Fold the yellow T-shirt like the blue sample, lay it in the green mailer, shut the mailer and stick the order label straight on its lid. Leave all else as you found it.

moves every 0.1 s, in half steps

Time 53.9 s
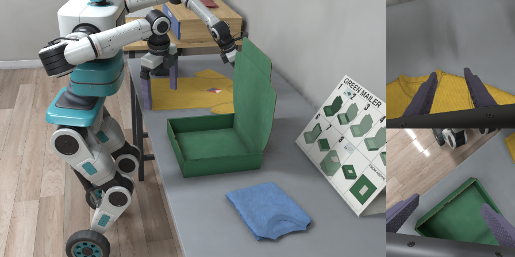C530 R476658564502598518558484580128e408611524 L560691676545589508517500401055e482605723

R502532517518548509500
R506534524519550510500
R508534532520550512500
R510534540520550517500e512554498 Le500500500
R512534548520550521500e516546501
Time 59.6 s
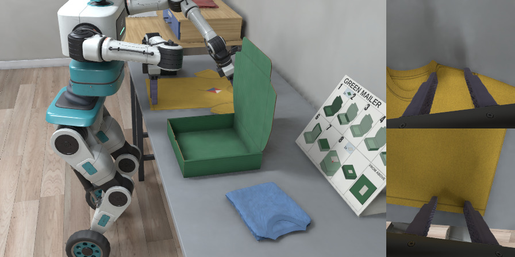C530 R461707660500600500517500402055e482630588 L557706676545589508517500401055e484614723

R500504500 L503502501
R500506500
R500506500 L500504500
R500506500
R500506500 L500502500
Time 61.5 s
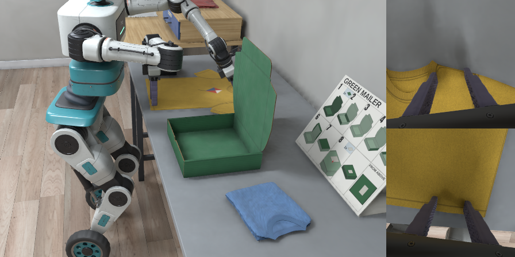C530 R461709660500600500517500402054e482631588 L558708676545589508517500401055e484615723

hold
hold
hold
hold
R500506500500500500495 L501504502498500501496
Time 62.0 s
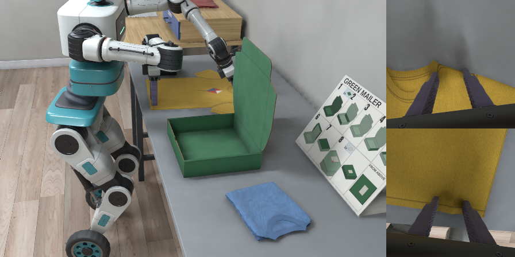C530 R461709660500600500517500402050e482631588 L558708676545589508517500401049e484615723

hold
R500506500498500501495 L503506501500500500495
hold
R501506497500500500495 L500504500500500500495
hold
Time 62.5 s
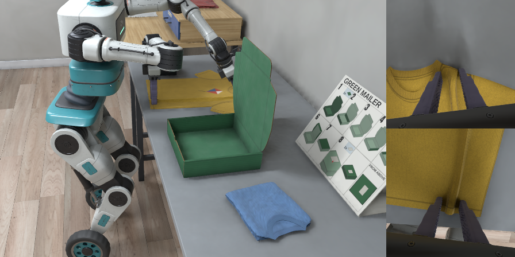C530 R461709660500600500517500402035e482631589 L558708676545589508517500402035e484615723

R501506497500500500496 L500506500500500500496
hold
R500506500500500500495 L502506499498500501495
hold
R499508498498500501495 L500506500500500500495
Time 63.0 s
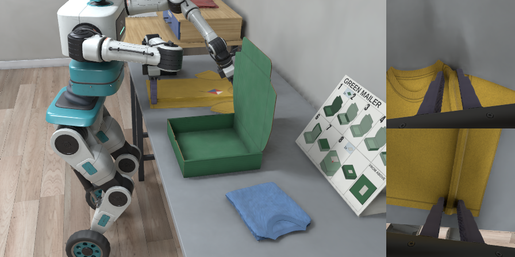C530 R461709660500600500517500402027e482631588 L558708676545589507517499402027e484615723

hold
R499506498500500500495 L500508500498500501496
hold
R500506500500500500495 L500508500501500502494
hold
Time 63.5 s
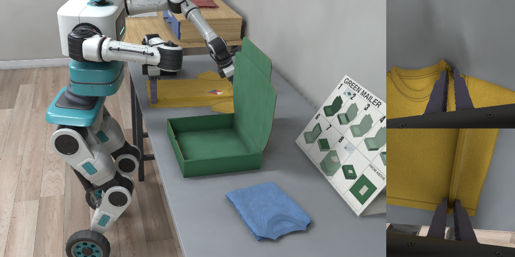C530 R461709660501600500517500402014e482631589 L558708676545589508517500402013e484615723

R501508497498500501496 L500508500500502500497
hold
R499506498500500500496 L501508502498500501497
hold
R500506500
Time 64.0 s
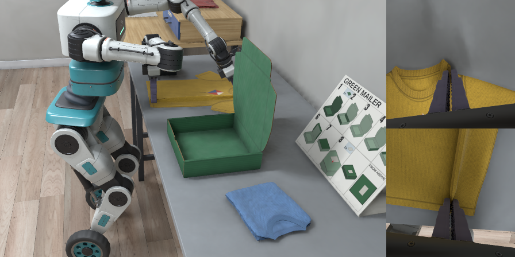C530 R461709660501600500517500401004e482631589 L558708676546589507517499401005e484615723

hold
hold
hold
R500508500
hold
R500506500
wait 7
R500508500
hold
R500506500
hold
hold
hold
hold
hold
R500508500
hold
R500506500
hold
hold
hold
hold
hold
R500508500
hold
R500506500
hold
hold
hold
hold
hold
R500508500
hold
R500506500
hold
hold
hold
hold
R500508500
hold
R500506500
hold
hold
hold
hold
hold
R500508500
hold
hold
R500498500 L503500501501500502500
R499490498 L503492501
R499484498 L503484501
R499478498501500502500 L503476501501498502500
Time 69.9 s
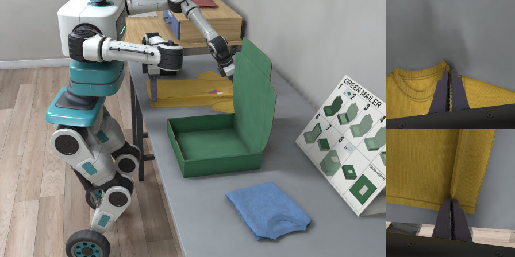C530 R461707660500600500517500401004e482630588 L559706676545589507517500401005e484614723

R500468500 L500468500
R500458500 L500458500500500500500
R498452501 L501452502
R498452501 L501452502
R500454500 L500452500
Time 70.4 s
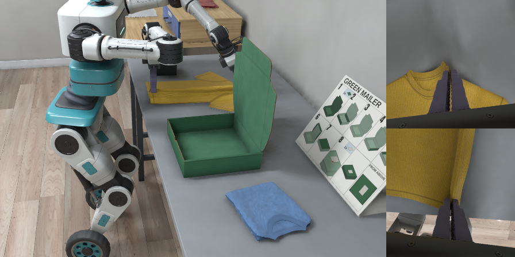C530 R461695660500600500517500401004e482624587 L559694677544589508517500402005e483609725

R500454500 L500452500
R499452503 L500452500
R498452501 L500454500
R498454501 L501454502
R500454500 L501452502
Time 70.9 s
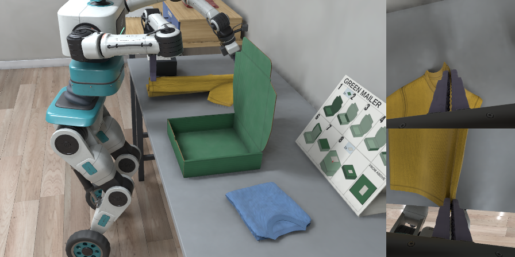C530 R461682660500600500517500401004e482617587 L559681677544589508517500402005e481602726

R500454500 L501452502
R500454500 L500454500
R501452502 L500454500
R499456503 L500456500
R498474501 L501472502
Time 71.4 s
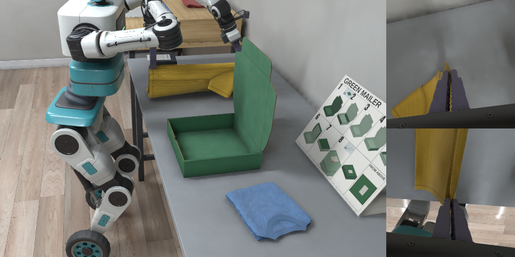C530 R461669660500600500517500402004e480610588 L559668677544589508517500402005e479597727

hold
hold
hold
R500500500
hold
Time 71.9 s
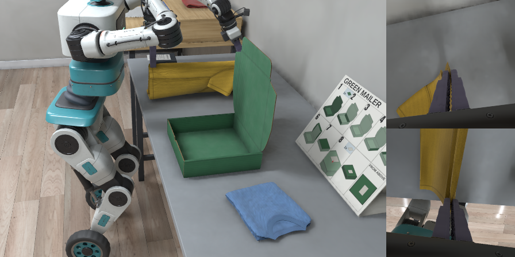C530 R461668660500600500517500401004e480609588 L559667677544589508517500402005e479597727

hold
hold
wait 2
R501478493 L501476493498500496500
R502454486 L503454485497500495500
R502446483 L502444483497500495500
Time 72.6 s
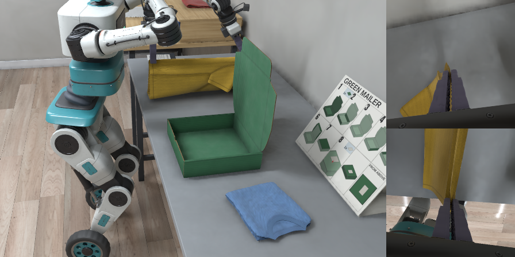C530 R461661658500600500517500401004e479607586 L559660675546588507517498402005e478595726

R502448483498500501500 L502446483496500497500
R503448485e483460484 L503446485495500496500e489476488
R502448483e476448481 L502448483495500496500
R502446483e479458482 L502446483497500495500
R502448483e477460483 L504446482497500495500
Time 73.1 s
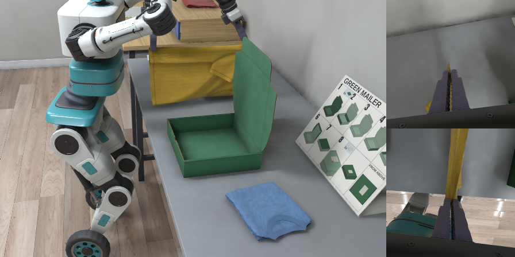C530 R462647653500600500517500401004e475596582 L560645670550587504517494402005e475589723

R503448485e473456483 L503448485495500496500
R502448483e476462483 L502446483495500496500
R502448483e475464486 L502446483495500496500
R505448484e470460486 L503448485497500495500
R505448484e466458486 L503448485497500495500
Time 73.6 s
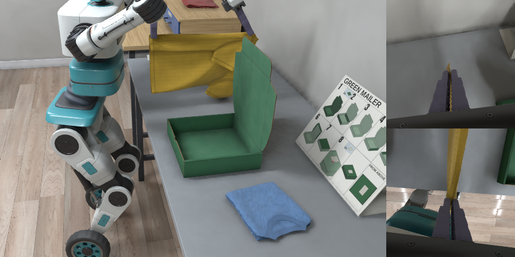C530 R463632649499600500517500401004e467585577 L560631666553585500517490402005e473585719

R502448483e464458487 L502446483495500496500
R502448483e463462490 L502446483495500496500
R502450486e467466493 L503450485497500495500
R502470490e480480497 L502470490498500496500
hold
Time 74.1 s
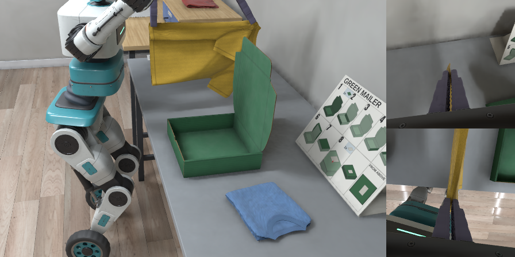C530 R464621645499600500517500401004e458576574 L560619662556583498516486402005e471582714

L503502501
hold
hold
hold
L500500500
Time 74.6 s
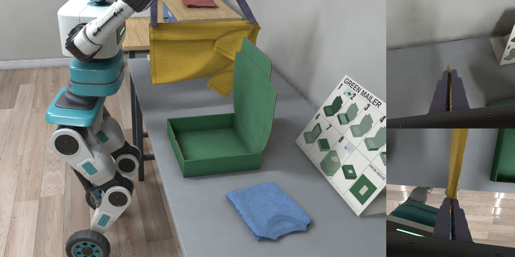C530 R464621645499600500517500401004e458576574 L561619662556583498516486402005e471582714

hold
hold
hold
hold
hold
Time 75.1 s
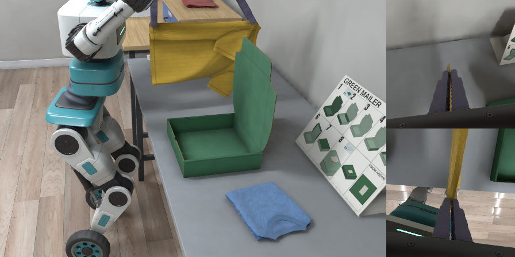C530 R464621645499600500517500401004e458576574 L561619662556583498517486402005e471582714

hold
hold
R498506513 L499508512
R495514525499502498500 L497514524
R495516530 L496516531
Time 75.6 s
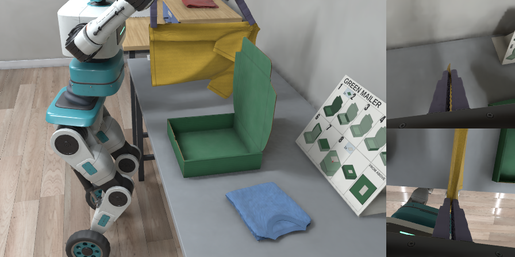C530 R463623649500600499516499401004e459576576 L560621666556583498517486402005e471582718

R494516528502500499500 L496518531498498501500
R495522530504500500500 L495524530501498502500
R493530531507500501500 L494528532
R493532533508500503500 L494530532502500504500
R494532532508500503500 L494530532
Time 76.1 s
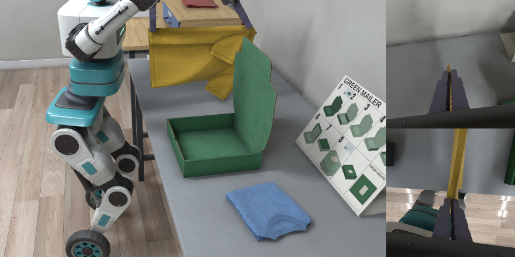C530 R462630658499600504516504401004e462577580 L559628674555584499518487402005e470582728

R494530532507500501500 L494532532502500504500
R494530532507500501500 L494532532504500503500
R494532532507500501500 L494532532
R493532531507500501500 L496532531501502502500
R494530532508500503500 L494530532502500504500
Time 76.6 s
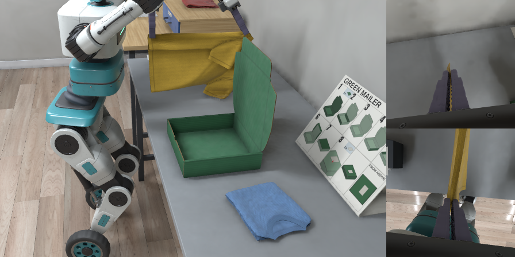C530 R460639666499599511516511402004e465579584 L557638683553585500517490402005e470584737

R494530532508500503500 L494530532504500503500
R493530531507500501500 L496530531504500503500
R494530532507500501500 L494530532502500504500
R493530533508500503500 L494532532
R493532533507500501500 L494532532501500502500
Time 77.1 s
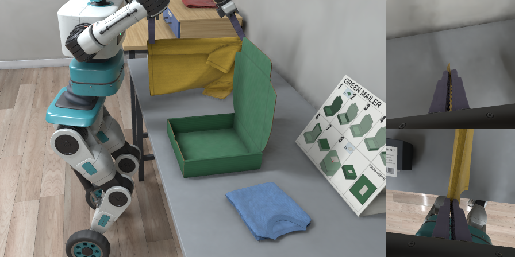C530 R458648676497598517516518403004e468583589 L556646692551586502517492402005e470587744

R494532532507500501500 L494530532504500503500
R494530532507500501500 L494530532504500503500
R494530532508500503500 L496532531
R494530532508500503500 L494532532502500504500
R494530532507500501500 L494530532
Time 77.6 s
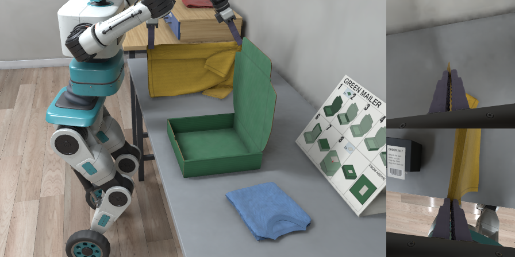C530 R457656685496597524516524404004e472586594 L554655701549587504518495402005e469590751

R494530532507500501500 L494530532504500503500
R494530532507500501500 L494532532
R493530531507500501500 L494532532501500502500e493504517
R493530531507500501500 L494530532502500504500e493506517
R494530532510500502500 L494528532504500503500
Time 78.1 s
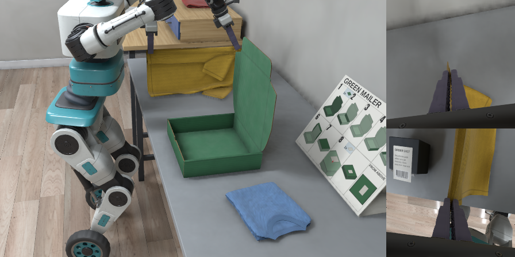C530 R455665694495595530515531406004e474590600 L553663710547588506517497402005e467593757

R494530532508500503500 L494532532
R494530532507500501500 L496532531501500502500
R494530532507500501500 L494530532502500504500
R495528530507500501500 L495528530504500503500
R496518518 L498518517
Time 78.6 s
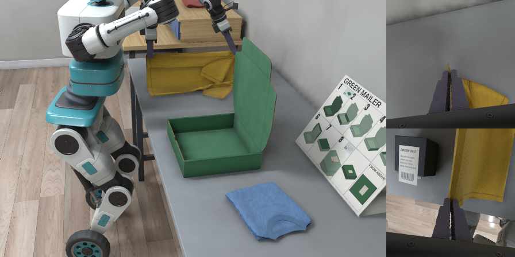C530 R454673702494593536515537408004e476594606 L552672719545589508517500402005e466597762

hold
hold
L500498500
hold
hold
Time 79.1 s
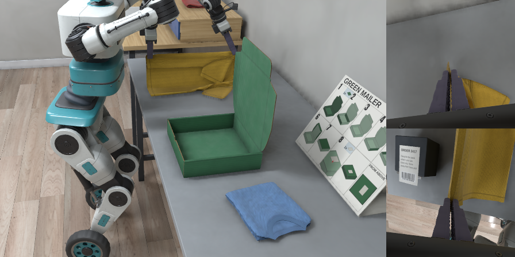C530 R454673702494593536515537408004e476595606 L551672719545589508518500402005e466597762

hold
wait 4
R498500510505500502500 L498500510
R498498522508500503500 L495500521
R495498525510498502500 L495500525
R495500525510498502500 L495498525
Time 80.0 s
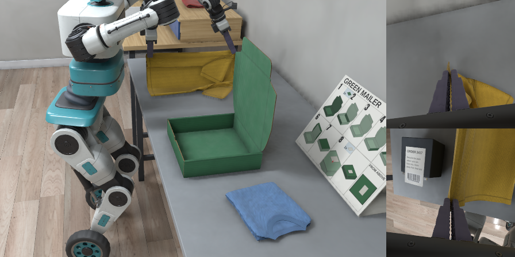C530 R453673706493591541515542410004e477596607 L551672723545589508518500402005e464597765

R494500523510500502500 L495498525
R495498525510500502500e499500507 L495500525500502500500
R495498525508500503500 L495500525
R496498522508500503500 L496498522
R498500513 L498500513
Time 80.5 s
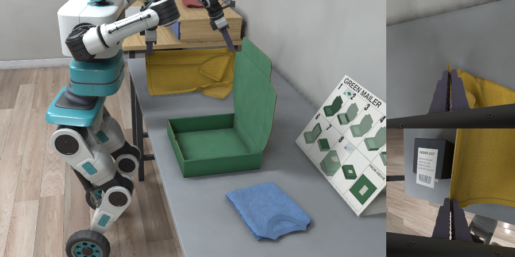C530 R452673713491587549515549414004e477598609 L549671729545589507517500401005e460598770

hold
R500500500502500499500 L500500500
hold
hold
hold
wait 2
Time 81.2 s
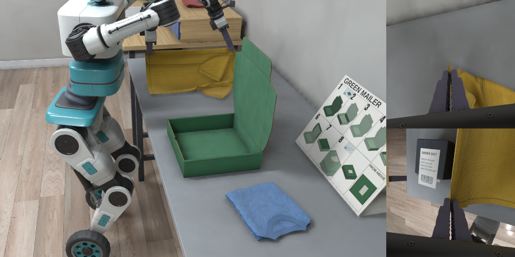C530 R452673713492586550515550415004e477598609 L549671730545589508517500401005e460598770

R501494493 L501494493
R502488483 L502488487
R503486480 L503484485
R503486480498500501500 L503484485
R502486483 L503486485
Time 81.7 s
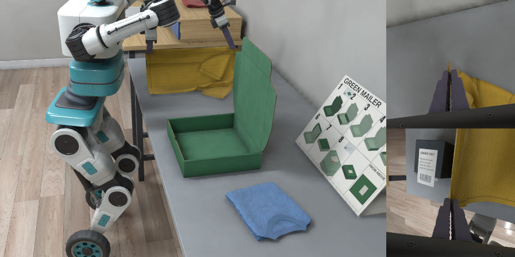C530 R453669709491587549515550415004e477597605 L550668726545589508517500401005e461597768

R502486483 L503488485
R502490478 L503490485
R505494475 L502494483e508490485
R505498475 L503496480e507488483
R503498476 L504496482
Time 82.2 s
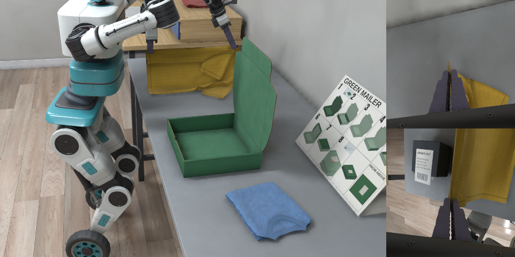C530 R454667702491587549515550415004e477596598 L551666722545589508517500401005e463595764

R503498476 L504498482
R504500478 L504500482
R504510478 L503510480501498502500
R503520476 L504520478503500501500
R506524477 L504526478504500500500
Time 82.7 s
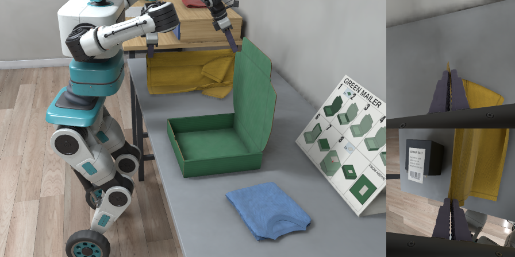C530 R455670696491587549515550415004e477597591 L552669716544589509517502401005e466595760

R504524478 L504526478504500500500
R503524476 L506524477504500500500
R503524476 L505524475505500502500
R504526478 L503526476505500502500
R504526478 L504524478504500500500
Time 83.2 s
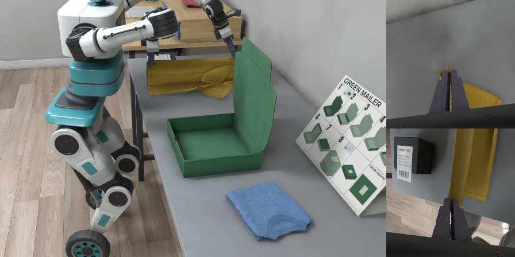C530 R456677689491587549515550415004e477601585 L553676709543589513517506402005e471597752

R503524476 L504524478504500500500
R503524476 L504524478504500500500
R506524477 L504524478504500500500
R504524478 L506526477504500500500
R503524476 L505526475504500500500
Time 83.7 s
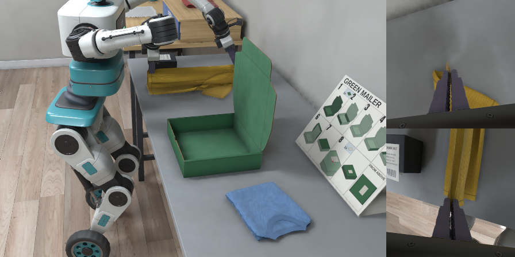C530 R457684683491587549515550415004e477605579 L554683703543589517517511402005e476599744

R503526476 L503524476505502502500
R504524478 L504524478505500502500
R504524478 L504524478504500500500
R505526475 L504524478504500500500
R503526476 L506524477504500500500
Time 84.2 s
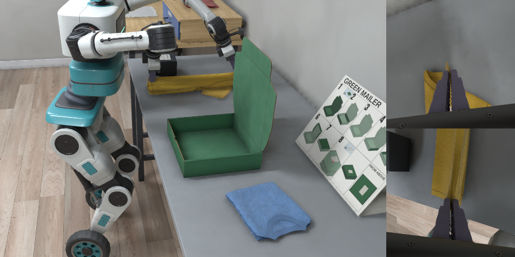C530 R458691676491587549515550415004e476609573 L555690696542588522517516403005e480603735

R504524478e495508482 L503526476504500500500
R504524478 L504524478504500500500
R505524475 L504524478504500500500
R503524476 L505524475504500500500
R503524476 L506524477505500502500
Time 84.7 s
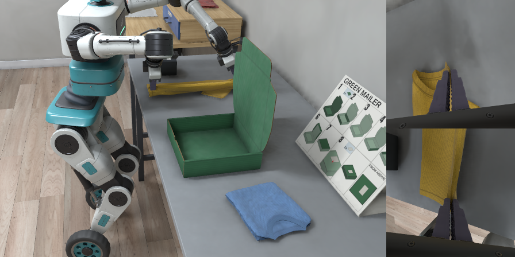C530 R459698670491587549515550415004e475613567 L556697690542587526517520404005e483609726

R504524478 L504524478505502502500
R504526478 L503526476504502500500
R504524478 L504522478504500500500
R502514486 L502514487
hold
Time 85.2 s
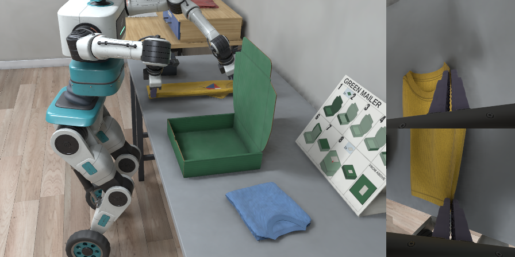C530 R460703665491587549515550415004e473617562 L557702685541587529517524404005e484614718

L500500500
hold
hold
hold
R502502495503500501500 L502502495503500501500
R503504489505500502500 L503504489507500501500
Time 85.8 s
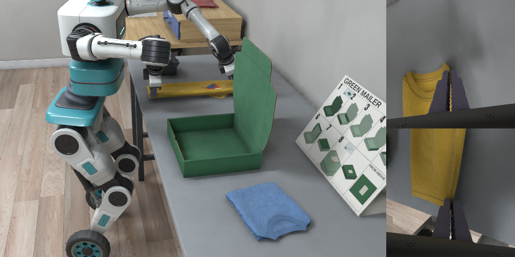C530 R460703664491586550515550415004e472617561 L557702684541587529517525404005e484615717

R502506486507500501500 L503506485507500501500
R502506486507500501500 L503506485507500501500
R501506488507500501500 L502506487507500501500
R502506487507500501500 L502506487507500501500
R502506487507498501500e485502481 L504504486506500499500
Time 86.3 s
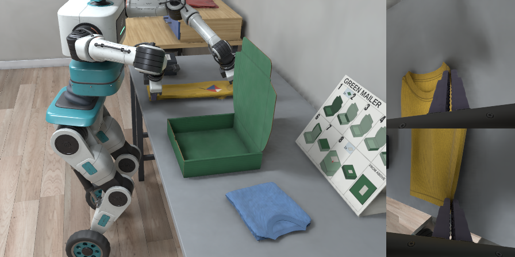C530 R461705661491583556514556419004e468620554 L558704680540585535516531406005e483619708

R503506489505500502500e487502484 L502504487506500499500e498520479
R502502495503500501500 L501502493e500518491
Le501506497
R500500500
hold
